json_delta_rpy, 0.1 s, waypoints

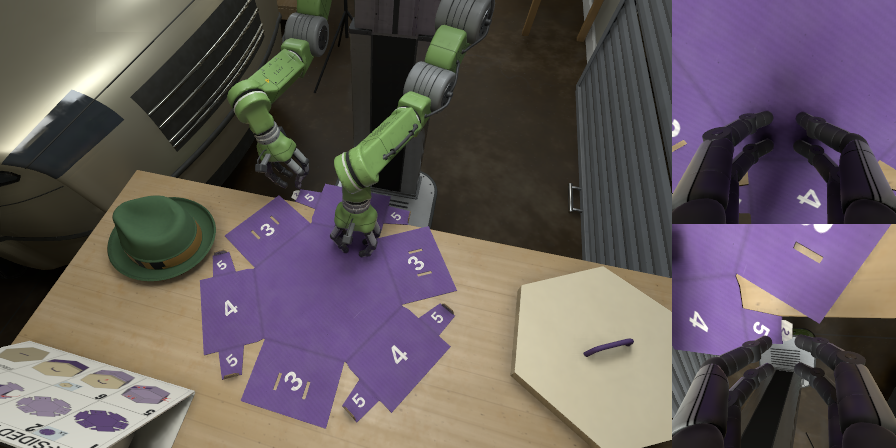R 422 -168 47, 1 26 -97, -1 -97 -26, 24, tips 18 -20 147, 18 20 147, -18 20 147, -18 -20 147. L 564 40 19, 10 0 -100, -1 -100 0, 24, tips 18 20 147, 18 -20 147, -18 -20 146, -18 19 146. Base. Camera 1042 181 868, -52 -20 -83, -27 96 -6

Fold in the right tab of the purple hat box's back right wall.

{"right": {"position": {"x": 1.4, "y": -0.3, "z": -2.9}, "rotation": {"roll": -0.1, "pitch": 0.2, "yaw": 0.0}, "thumb": {"thumb_x": 0.0, "thumb_y": -0.7, "thumb_z": 0.0}, "index": {"index_x": 0.0, "index_y": 0.7, "index_z": 0.1}, "middle": {"middle_x": 0.0, "middle_y": 0.1, "middle_z": 0.0}, "ring": {"ring_x": 0.0, "ring_y": -0.6, "ring_z": 0.6}}, "left": {"position": {"x": -2.2, "y": 1.2, "z": -7.1}, "rotation": {"roll": -0.3, "pitch": 0.7, "yaw": 0.1}, "thumb": {"thumb_x": 0.0, "thumb_y": -0.1, "thumb_z": 0.0}, "index": {"index_x": 0.0, "index_y": -0.1, "index_z": -0.1}, "middle": {"middle_x": 0.0, "middle_y": -0.9, "middle_z": 1.1}, "ring": {"ring_x": 0.0, "ring_y": 0.8, "ring_z": 0.9}}, "base": {"forward": 0.1, "left": -0.5, "turn_left": 0.0}}
